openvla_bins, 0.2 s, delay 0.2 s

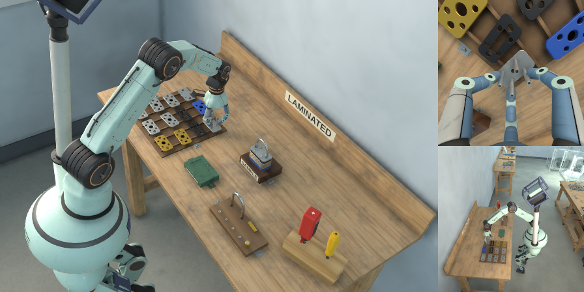R -16 -105 1866, -5 70 72, 65 -52 55, 42, tips 0 -29 146, 34 19 146, -16 10 146. Base. Camera 1317, 5 -70 -71

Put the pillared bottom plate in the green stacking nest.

123 152 101 128 128 128 49 128 128 128 128 128 128 128 128 128 128 128 128
